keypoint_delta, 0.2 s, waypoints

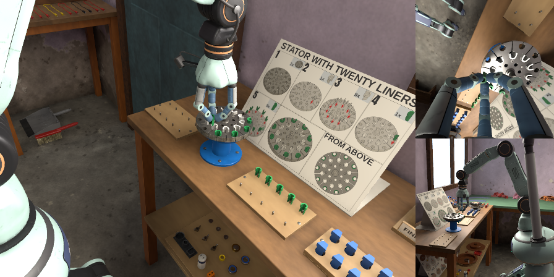R 42 406 639, 1 100 0, 79 -1 61, 7, tips 0 -11 146, 10 6 146, -10 6 146. Base. Camera 568, 4 60 80, 100 -7 0

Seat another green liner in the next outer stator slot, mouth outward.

R487512517504500505493500497t500506497i494497497m506497497 B500500500
